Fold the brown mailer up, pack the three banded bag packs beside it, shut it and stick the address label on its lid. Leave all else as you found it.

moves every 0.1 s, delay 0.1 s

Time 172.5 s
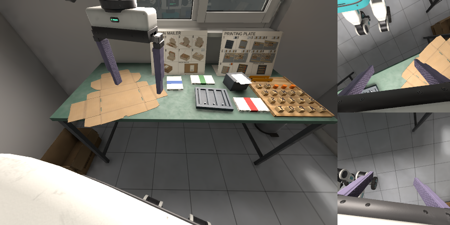C547 R633578265500600500594500467128e630510190 L481549323500600500406500533128e410494302 E519547

hold
B500500503
B501500511
B502500522
R500500501 B503500533
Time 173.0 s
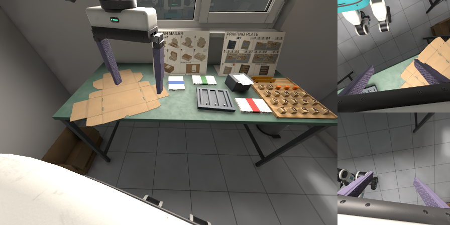C547 R633578265500600500594500467128e630510189 L481549323500600500406500533128e411494302 E519547

L499500500 B504500543
B505500552
R499500501 L499500500 B505500559
B505501565
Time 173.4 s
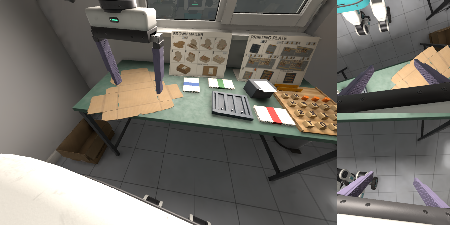C547 R633578265500600500594500467128e630509187 L481549323500600500406500533128e412494303 E519547

B506501571
B507500575
B507500576
L500500500 B507501576
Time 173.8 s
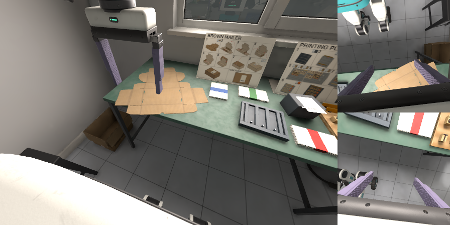C547 R633578265500600500594500467128e629509186 L481549323500600500406500533128e412494304 E519547

B506501576
B506500573
B506500569
B506500563
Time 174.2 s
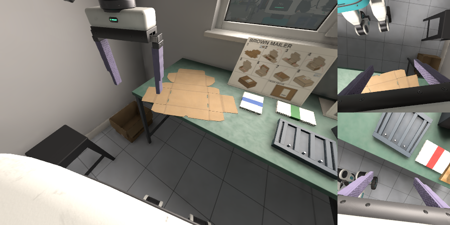C547 R633578265500600500594500467128e629509187 L481549323500600500406500533128e412494304 E519547

B505500555
B504500547
B503501538
L501500500 B502501528
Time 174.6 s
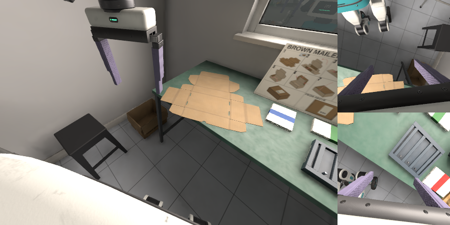C547 R633578265500600500594500467128e630509188 L481549323500600500406500533128e411494303 E519547

R500500499 B501500517
R501500498 B502500506
B508500495
B521499484
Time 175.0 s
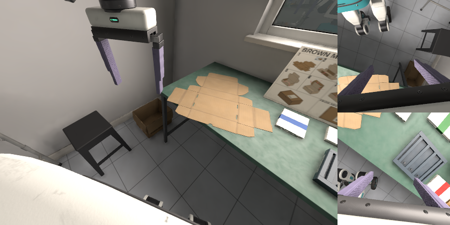C547 R633578265500600500594500467128e630510190 L481549323500600500406500533128e409494301 E519547

L501501501 B535499473
L502501502 B547499465
R501501500 B554498460
L501500501 B557498458
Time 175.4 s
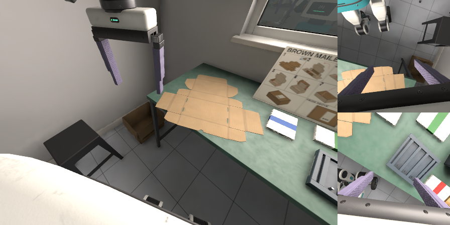C547 R633578265500600500594500467128e630510189 L481549323500600500406500533128e408494297 E519547

B555498458
B549498462
B539498470
B526499480
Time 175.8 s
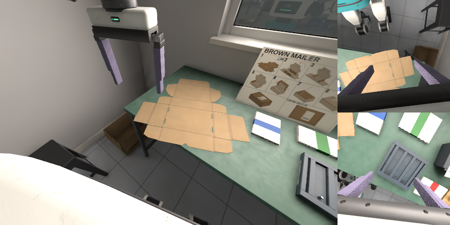C547 R633579265500600500594500467128e630510189 L481549323500600500406500533128e408494298 E519547

B512500491
R499498500 L498499498
hold
R500500500
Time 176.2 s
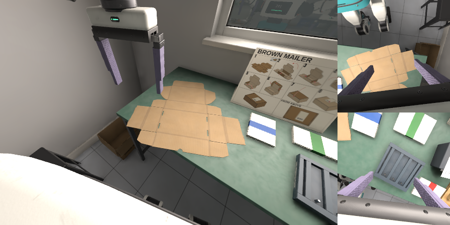C547 R633578265500600500594500467128e631510190 L481549323500600500406500533128e410494302 E519547

hold
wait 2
E495499
E474497
E442495
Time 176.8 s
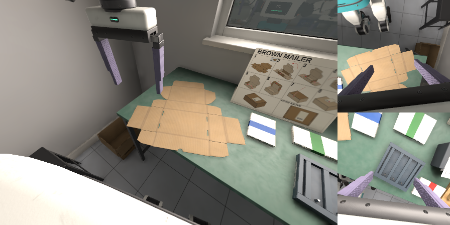C547 R633578266500600500595500467128e631510190 L480549323500600500405500532128e410494301 E519547

E412492
E395490
E398490
E419492
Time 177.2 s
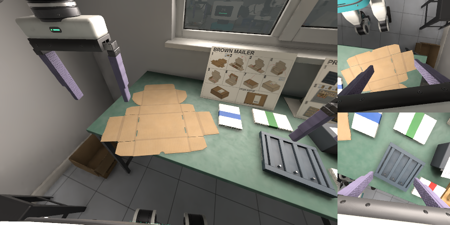C545 R615579304500600500600500499128e637510232 L453550310500600500400500501128e392494268 E500546

hold
hold
hold
hold
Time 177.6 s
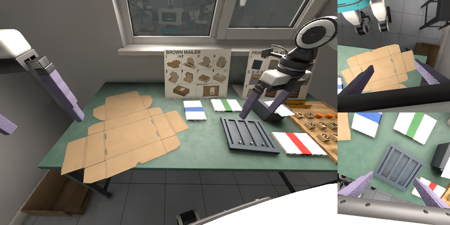C543 R591580331500600500597500526128e631511268 L433550293500600500404500474128e386495236 E485544

hold
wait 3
R500501501501500500500
R500502504502500500500
R499503507504500501500
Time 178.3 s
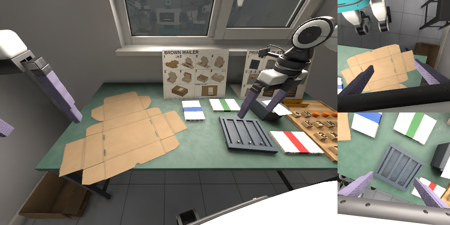C543 R590580332500600500596500527128e631511269 L432550293500600500404500473128e386495235 E484544

R499505510506499501500e502503497
R498506514508499502500e502502496
R497506517510498502500e503505496
R495507520512497502500e504508496
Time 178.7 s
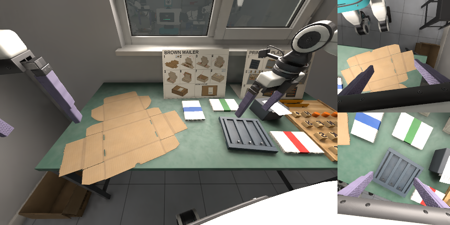C543 R590582337498600509596499528128e632512268 L432550293500600500404500473128e386495235 E484544

R492507523513497503500e505509495
R489506525515496504500e505511495
R485504526517494505500e506513493
R480501528518492505500e506516495
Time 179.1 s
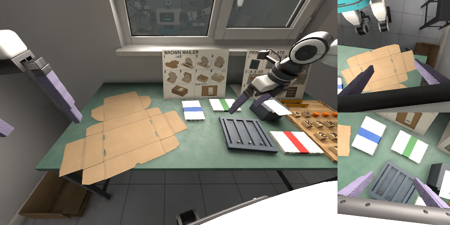C543 R587585347493596528595497532128e634516266 L432550293500600500404500473128e386495235 E484544

R474498528520490505500e505518497
R466495527522488506500e504518498
R457490524524484506500e504519498
R448486519526480506500e503522500
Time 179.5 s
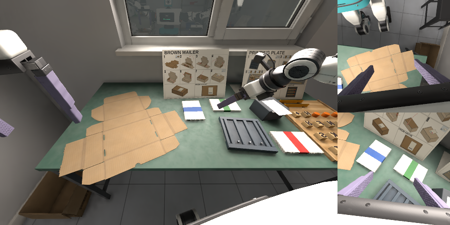C543 R575584359479582553589493545128e636524264 L432550293500600500404500473128e386495235 E484544

R439480511528477505500e502523503
R430474500529474505500
R423468488530471506500
R423461478532470505500e496522511
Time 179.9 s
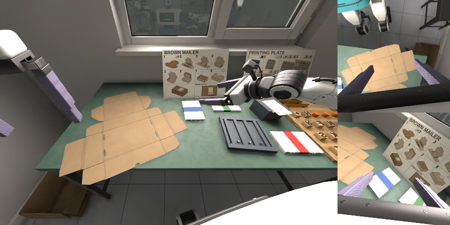C543 R549576364452553570570476567128e636534266 L432550293500600500404500473128e386495235 E484544

R429452472535471504500e494520513
R437447468538472503500e494515514
R447448466541474500500e491514516
R455451464543476498500e491511517
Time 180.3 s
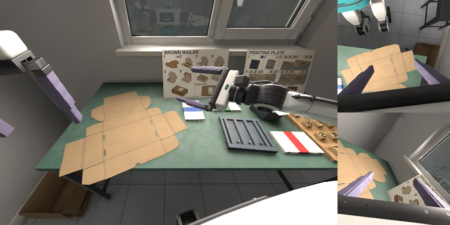C543 R517555352420514559541441569128e634543272 L432550293500600500404500473128e386495235 E484544

R460459459543477496500e489508519
R463470452544477494500e488505520
R466484446544476493500
R470497444543476492500
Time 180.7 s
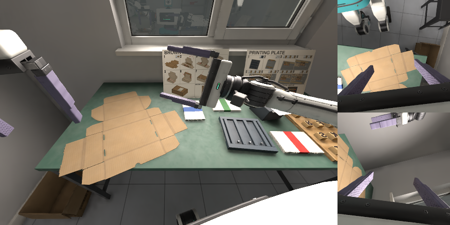C543 R498537334404491527516405526128e629547280 L432550293500600500404500473128e386495235 E484544

R475511445542476489500
R482523450542477487500
R489533457541477486500e485491520
R496542466540477485500e483489520
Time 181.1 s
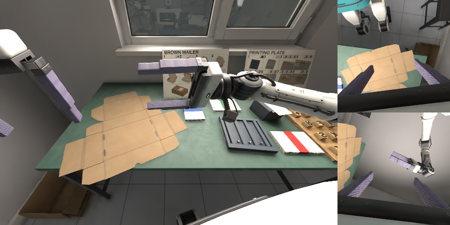C543 R487541310401503487502407464128e623546289 L432550293500600500404500473128e386495235 E484544

R502547478539479483500e485486518
R508550490537480482500e485483517
R514549502535482481500e485482515
R519545513533484480500e486482514
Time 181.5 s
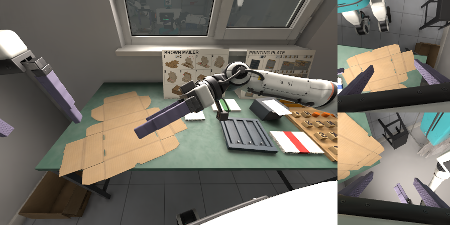C543 R487562299415542469503444417128e616540297 L432550293500600500404500473128e386495235 E484544

R523540521531485479500e486481512
R525534529530487479500e485480511
R526526535528489480500e489481508
R527518537525491481500e490481506
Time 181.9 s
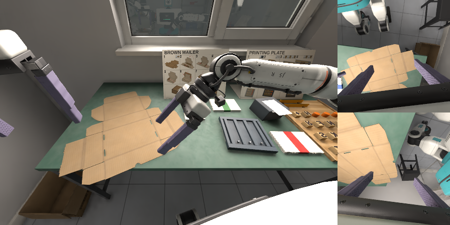C543 R497580308440578481514487402128e610532302 L432550293500600500404500473128e386495235 E484544

R526511538523492482500e490481505
R524504537521494483500
R523500534519496485500
R521497531516497486500
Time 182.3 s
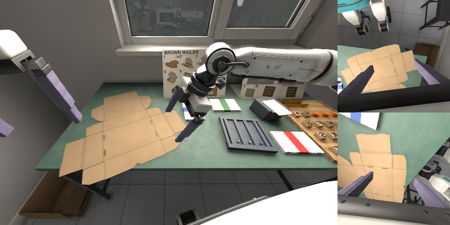C543 R509585324465593506527517405128e606525305 L432550293500600500404500473128e386495235 E484544

R518495527514497488500e492487502
R514494522511498491500e495488500
R511494517509499493500
R508495512506499495500
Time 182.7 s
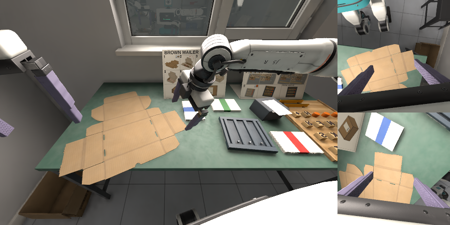C543 R517583337481595525536531412128e604519305 L432550293500600500404500473128e386495235 E484544

R505497507503500497500
hold
R500500500501500499500
hold
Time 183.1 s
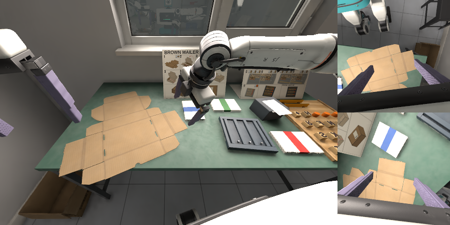C543 R519582340486594531538534414128e603518305 L432550293500600500404500473128e386495235 E484544

R500500500500500500500
R499500501499500500460 L499501501500499500460
R494504509499500500460 L494508506501492501460
R488508520500500500460 L487516513503484501460
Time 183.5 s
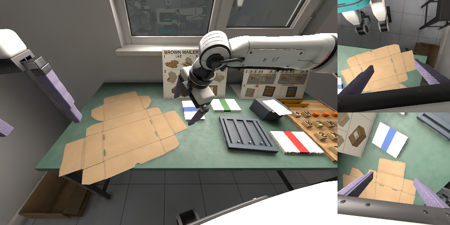C543 R519582340486594531538534414128e602518305 L432550293500600500404500473128e386495235 E484544

R480512533 L478527523506474501500
R473515543500500501460 L472535529508466501460e493510499
R471518547500500501460 L469538532509462500460e494510500
R472520547501500500460 L468538533509461499460e495511503
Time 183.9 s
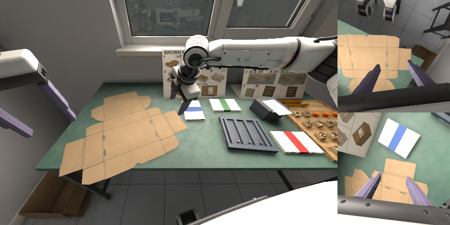C543 R511587354486594530538533414069e592520311 L423561302497600507421502439078e384499235 E484544

R474527543501500500460 L468538533510461498460
R477535537501500501471 L468539533511462498462
R485535526 L469539532511462496500
R493529515 L470539531512462495500e494522508
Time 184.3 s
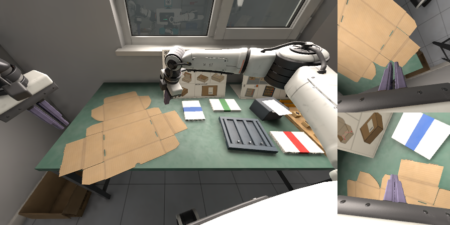C543 R500599373486595529538532413000e575528317 L409579316492598517469514406000e382504238 E484544

R497516506 L473543529513462494500e494525509
R499505502 L478547525513464494500
L485541518509474495500
R500500500 L492531511505486497500e497522506
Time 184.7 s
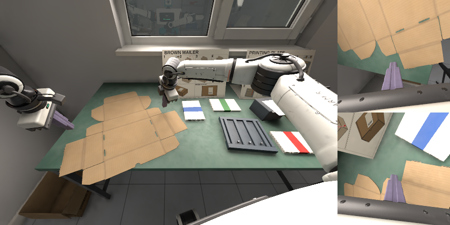C543 R498607377486594530538533414000e571532318 L398598329487595528526531408000e380514242 E484544

L497517506503495499500e497516502
L499506502e498507499
hold
hold
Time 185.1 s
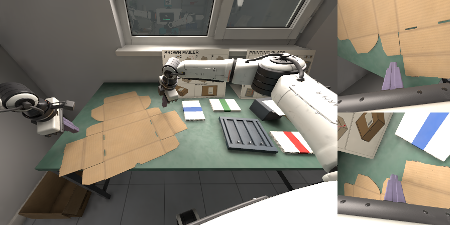C543 R498607377486594531538534414000e571532318 L396607332486594531538534414000e379521244 E484544

R500511500 L500511500
R500521499 L500521500
R501524497 L501524497
R503519492 L503519493
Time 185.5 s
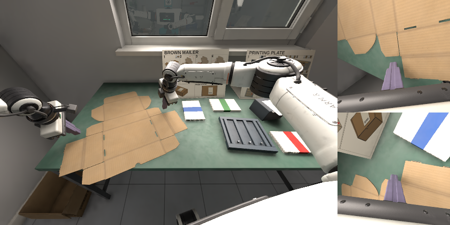C543 R498612376486594530538534414000e571534318 L396612332486594531538534414000e379523245 E484544

R508511482500503500500 L504511491501502500500
R512503473500505500500e517492498 L503503492501505500500e497502495
R512502469500506499500 L503501492499507500500e497500494
R510502471499506499500 L501501493499506500500e497498493
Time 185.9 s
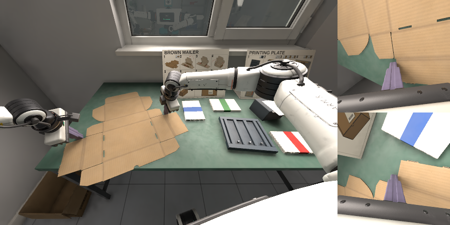C543 R500617369487594532534535413000e576535318 L397617329487594533535535413000e378525243 E484544

R508502477499505500500 L500501495500505500500e497501494
R505500483499504500500 L500499497500504500500e498501496
R502490491 L501488499e500495498
R499480495 L504476502499500498500
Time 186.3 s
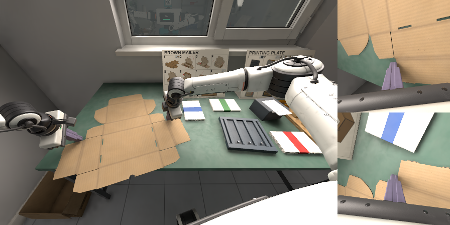C543 R504616359489594533527535410000e580533317 L397617327490594533527535410000e377525241 E484544

R492474484 L522474502495501491500
R486478468 L540481501491501483500
R482488457 L551491501489502478500
R481498452 L555499500489502476500
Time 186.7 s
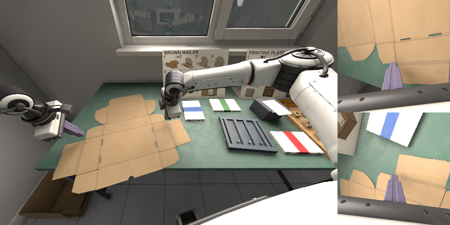C543 R501607351489594532527534410000e580528316 L407607327503596526530524408000e378522242 E484544

R481502450 L556502499489502475500
R481502449499500500540 L556503499488502474500
R481502449499500500540 L556503499488502474500e514522525
R481503449500500500540 L554502499489502476500
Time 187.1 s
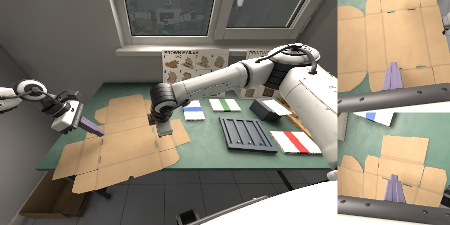C543 R492607329490594533527534410000e572527318 L431607327540591508531495405000e382529252 E484544

R481503449500500500540e462499500 L543501500491502480500
R481502449499500500540e458498497 L530501500494501485500
R481502449499500500528 L516500500497500492500
R481502451
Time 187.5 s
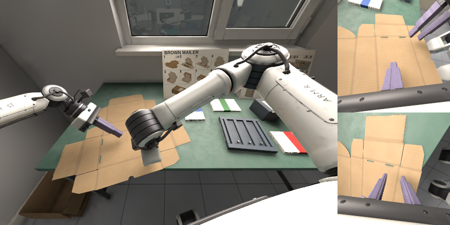C543 R484608306490594533527534410050e555527318 L451608326565575494523473407000e388539260 E484544

R485502460
R490501472 L500500500
R495500486
R498500496
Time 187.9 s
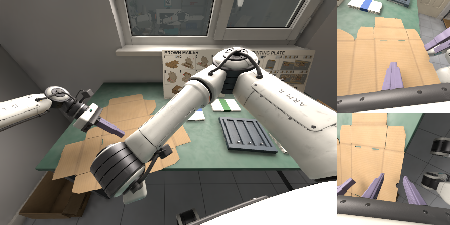C543 R477609289490594533527534410060e539528315 L452608326567574494523472407000e389539260 E484544

hold
R500501500
hold
hold
R499513502502500500500 L500512500
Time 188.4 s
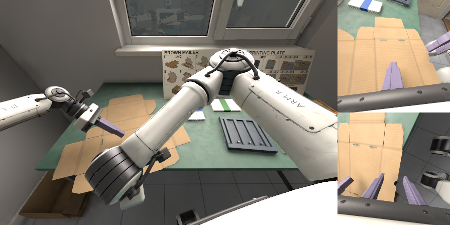C543 R476609287490594532527534410060e538528314 L452608326567574494523472407000e389539260 E484544

R498525504505500501500 L500523500
R496527511510500503500 L500522500
R495521517513500505500 L500515500
R495503516509500503500 L500509500
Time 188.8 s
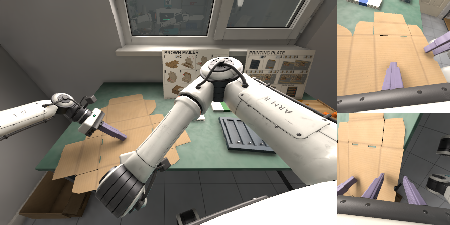C543 R475618291487590542526544414060e534532313 L452615326567574494523472407000e390543261 E484544

R496485513502500500492
R498479509492500498500
R498480507485500496480
R497481509481500494500
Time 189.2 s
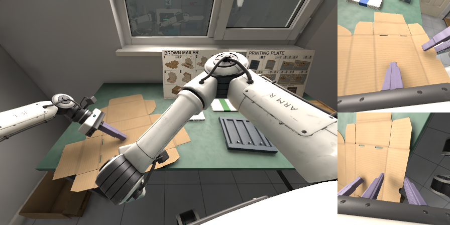C543 R474613295488591539526541413051e536530314 L452615327567574495523472407000e390544261 E484544

R494482514481501495500
R493485518484501496500
R492488523488500497500
R490492529494500499500
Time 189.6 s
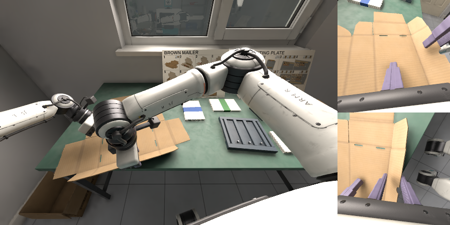C543 R473606300497599513529513405042e545529317 L452615328567574496523473407000e389543261 E484544

R490496533
R490499533
R490503532
R491509531
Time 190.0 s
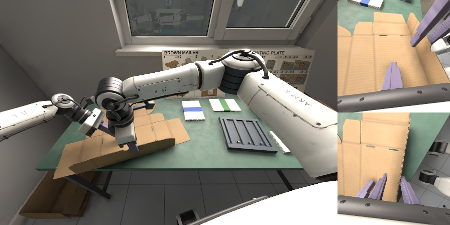C543 R469604313497600509529509405041e545529317 L452615328567574495523473407000e389543261 E484544

R492514528
R494515520
R497514513
R498512511
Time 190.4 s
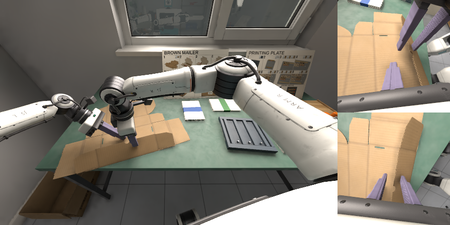C543 R466608321497600508529508405043e542533317 L451615328567574496524473407000e389544261 E484544

R498511509502501501497
hold
hold
hold
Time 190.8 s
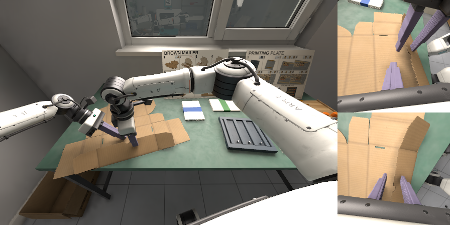C543 R466609321497600507529507405042e542534316 L451615328567574496524473407000e389544261 E484544

hold
hold
hold
hold
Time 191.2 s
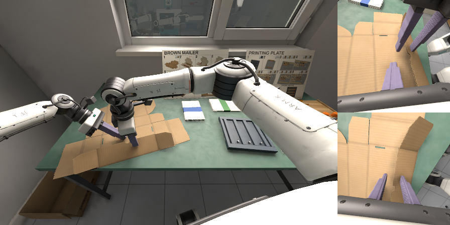C543 R466610321497600507529508405041e542534316 L452615328567574496524473407000e389544261 E484544

hold
hold
hold
hold
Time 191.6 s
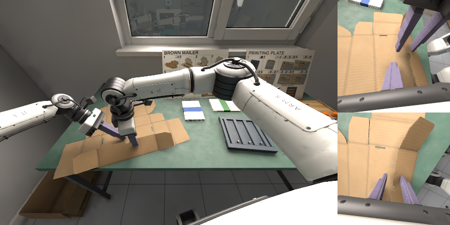C543 R466610321497600507529508405041e542534316 L452615328567574496524473407000e389544261 E484544

hold
hold
hold
hold
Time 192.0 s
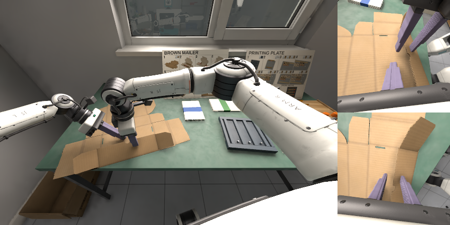C543 R466610321497600508529508405041e542534316 L452615328567574496524473407000e389544261 E484544

hold
hold
hold
hold
